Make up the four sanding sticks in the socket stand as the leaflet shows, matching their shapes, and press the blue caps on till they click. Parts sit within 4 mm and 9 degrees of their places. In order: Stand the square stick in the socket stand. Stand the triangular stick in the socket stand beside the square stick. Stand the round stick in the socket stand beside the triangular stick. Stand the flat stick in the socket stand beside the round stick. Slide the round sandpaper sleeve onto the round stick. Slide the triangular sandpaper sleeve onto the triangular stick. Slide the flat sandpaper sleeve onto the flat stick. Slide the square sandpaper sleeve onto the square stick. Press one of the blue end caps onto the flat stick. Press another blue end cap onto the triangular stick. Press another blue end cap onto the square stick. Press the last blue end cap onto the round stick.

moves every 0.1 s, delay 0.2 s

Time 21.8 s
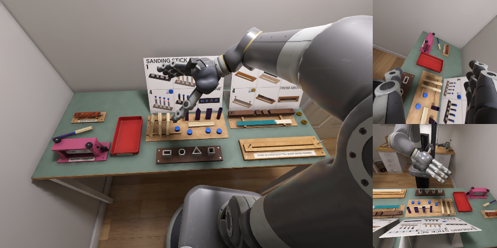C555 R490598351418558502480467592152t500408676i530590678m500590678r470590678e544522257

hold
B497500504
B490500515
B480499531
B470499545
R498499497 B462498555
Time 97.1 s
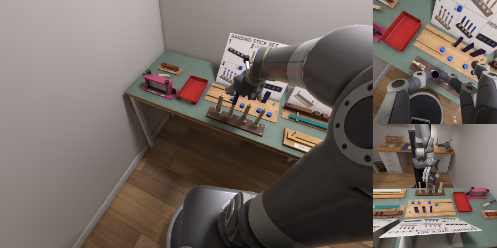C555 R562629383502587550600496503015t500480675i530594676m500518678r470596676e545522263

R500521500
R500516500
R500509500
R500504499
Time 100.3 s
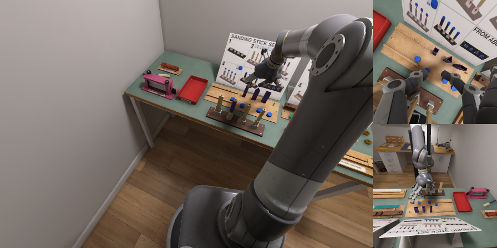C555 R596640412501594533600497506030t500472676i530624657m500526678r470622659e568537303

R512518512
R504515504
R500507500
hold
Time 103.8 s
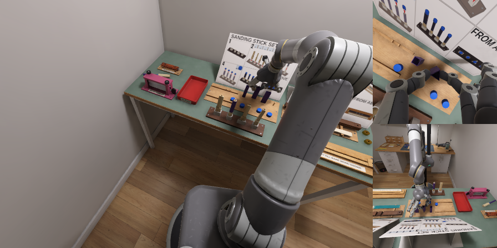C555 R606652422502595530600496507018t500478675i530608669m500519677r470609669e574548315

R485464482
R479464475
R475465471
R473466470
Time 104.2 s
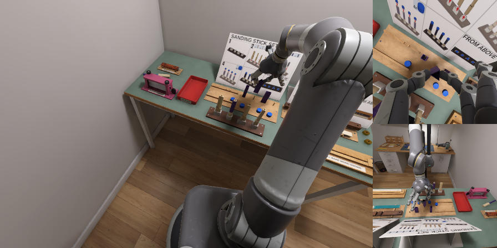C555 R601636416502595530600495507018t500478675i530600675m500519677r470609670e567538305

R472468470
R472470469
R473472469
R474476471
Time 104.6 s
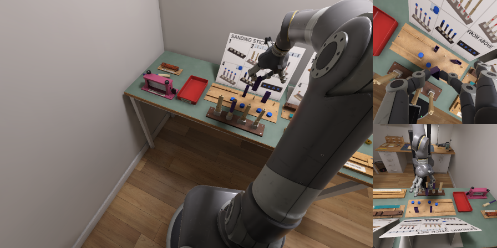C555 R589622403503595530600495506018t500478675i530599675m500519677r470609670e558529289

R478484476
R483493482
R489502489
R494510494
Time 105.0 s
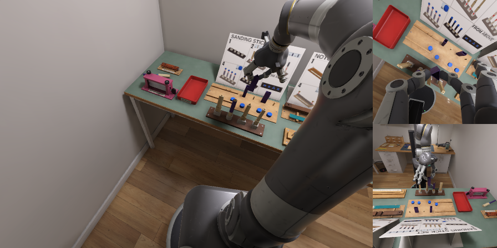C555 R579612391503595530600495506018t500478675i530599675m500519677r470609670e552525276

R498510498499500501500
hold
hold
R500500500
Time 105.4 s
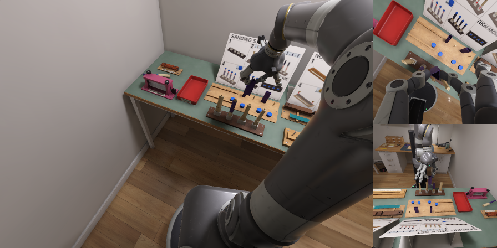C555 R576615389502596529600496507018t500478675i530599675m500519677r470609670e551524276

hold
hold
hold
R501500493
R502501487500499500500
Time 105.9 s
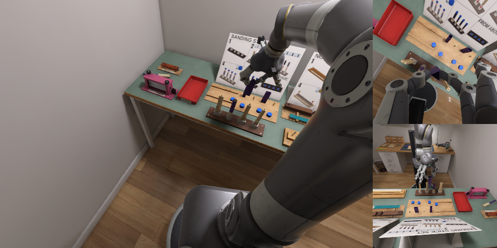C555 R576616389502596529600496506018t500478675i530599675m500519677r470609670e551524276

R502502482500498499500
R502502481
R501503481500499500500
R502504482500498500500
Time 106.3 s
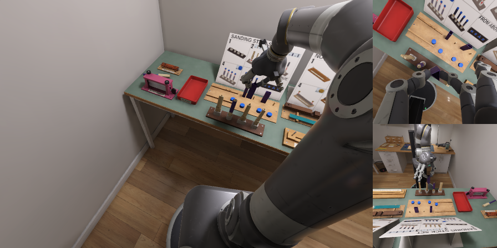C555 R577616383502596529600495508018t500478675i530599675m500519677r470609670e550524272

R502506487
R501507494
R500508498
R500507500
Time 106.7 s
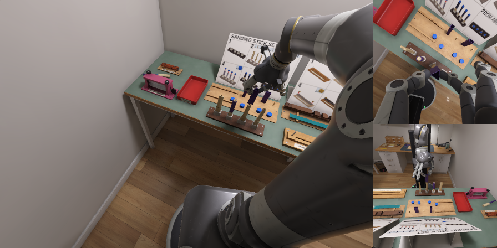C555 R578618376501595530599495510018t500478675i530599675m500519677r470609670e548523266

R500508500
R500511500
R500517500
R500523500
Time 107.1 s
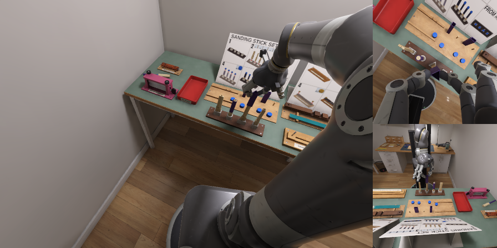C555 R578622376502596529599495510018t500478675i530599675m500519677r470609670e548523267

R500526500
R500527500
R500526499
R500522499
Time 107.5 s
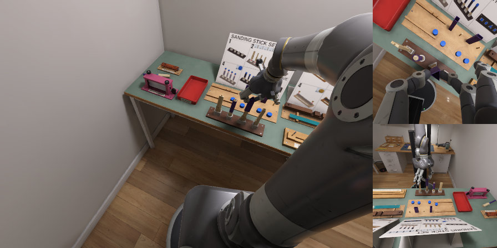C555 R578633376501596529599495510018t500478675i530599675m500519677r470609670e550523270

R500516499
R500509500t500506498i500500499m500489496
R500504500
Ri500499500
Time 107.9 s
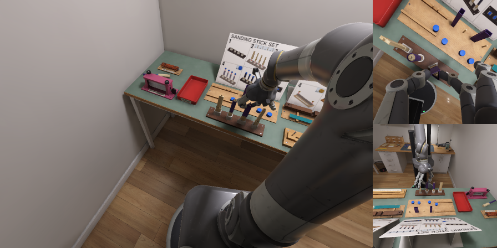C555 R578641376501596529599495510018t500478675i530599675m500519677r470609670e552524274

Ri500496502
R500500500
Rt500505499i500498501m500491497
Rt500502500i500501499m500497499
Rt500499500i500503498m500501500
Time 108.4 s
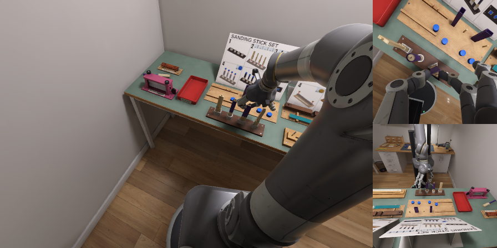C555 R578642376502596529599495510018t500478675i530596676m500519677r470609670e552524275

Rt500498500m500502500
Rt500497500m500503500
Rt500496500m500503500
Ri500502499m500503500r500501499
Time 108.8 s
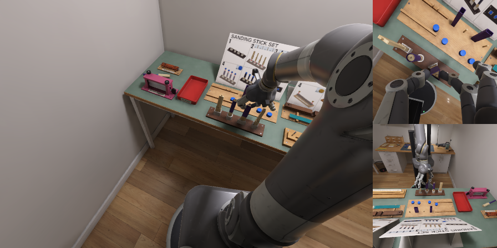C555 R578642376502596529599495510022t500476676i530598674m500521678r470609670e552524275

Ri500512493m500503500r500508494
Ri500519488r500512491
Ri500519488m500502500
R500499500i500514490r500508493
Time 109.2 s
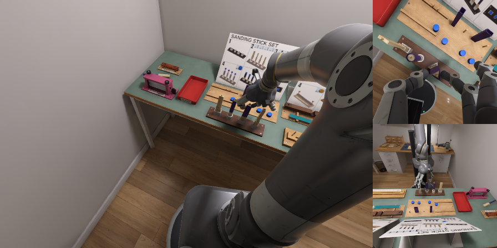C555 R578642376502596529599495510028t500473676i530602673m500524678r470610669e552524275

R500493499i500508494r500505495
R500485499t500497500i500505496m500503500r500504496
R501479499500501500500r500503497
R504478502501503500500t500498500r500503497
